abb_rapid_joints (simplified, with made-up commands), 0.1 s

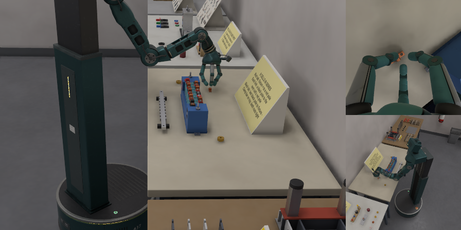R joints 32 23 96 -3 -85 153, 439 -295 43, -23 -25 -94, -96 23 17, 25, tips 0 -21 152, 18 10 152, -18 10 153. Torso joints 643. Base. Camera -1078 -1662 856, 61 66 -44, 74 -67 3
MoveAbsJ [32.5,22.6,96.5,-3.0,-85.4,152.5], v10, fine, tool0;
g_MoveTo 24.8;
Set_thumb [0.0,-20.9,152.3];
Set_index [17.7,10.2,152.0];
Set_middle [-17.9,10.4,152.7];
Set_torso [642.6];
Set_base [0.0,0.0,0.0];

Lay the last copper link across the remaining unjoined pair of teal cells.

MoveAbsJ [32.6,22.3,96.3,-3.0,-84.7,152.8], v20, fine, tool0;
g_MoveTo 24.4;
Set_thumb [0.0,-20.8,152.3];
Set_index [17.6,10.4,151.9];
Set_middle [-18.2,10.2,152.7];
